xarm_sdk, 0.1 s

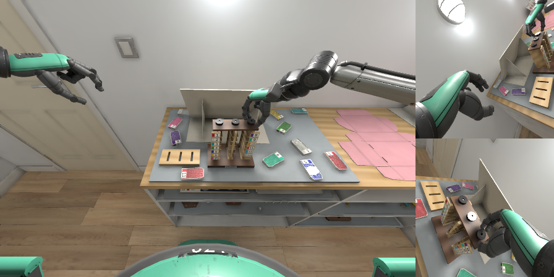R 475 -159 231, 0 0 -100, 83 55 0, 32, tips 15 24 124, 24 71 126, 6 71 125, -10 40 63, -22 40 56. L 466 341 337, 26 -22 -94, -71 61 -34, 42, tips 15 -18 125, 24 -76 126, 6 -76 125, -10 -40 66, -21 -39 60. Base. Head 0 45. Camera 99 -1 543, 68 0 -74, 0 -100 0
right.set_servo_cartesian([475.2, -159.1, 231.1, -179.9, -0.1, 123.5])
right.set_gripper_position(285)
right.move_thumb(14.5, 23.7, 124.2)
right.move_index(24.1, 71.3, 125.5)
right.move_middle(6.3, 70.6, 124.8)
right.move_ring(-9.6, 40.4, 62.7)
right.move_little(-22.1, 40.3, 55.8)
left.set_servo_cartesian([466.0, 341.0, 337.3, -160.1, 0.4, -130.4])
left.set_gripper_position(374)
left.move_thumb(15.1, -18.3, 124.5)
left.move_index(23.9, -75.6, 125.7)
left.move_middle(6.1, -75.5, 125.4)
left.move_ring(-9.8, -40.0, 65.9)
left.move_little(-20.9, -39.5, 59.6)
base.move(0.0, 0.0, 0.0)
head.move(0.0, 45.0)

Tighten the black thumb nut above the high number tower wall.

right.set_servo_cartesian([476.4, -158.4, 231.3, -180.5, -0.1, 147.2])
right.set_gripper_position(287)
right.move_thumb(14.7, 23.9, 124.1)
right.move_index(24.1, 71.6, 125.5)
right.move_middle(6.3, 70.4, 124.8)
right.move_ring(-9.6, 40.5, 64.2)
right.move_little(-21.0, 39.1, 58.8)
left.set_servo_cartesian([466.3, 341.7, 336.0, -160.1, 0.3, -130.4])
left.set_gripper_position(375)
left.move_thumb(14.8, -17.8, 124.5)
left.move_middle(6.1, -75.0, 125.5)
left.move_ring(-9.9, -40.4, 65.6)
left.move_little(-21.0, -39.6, 59.4)
base.move(0.0, 0.1, 0.0)
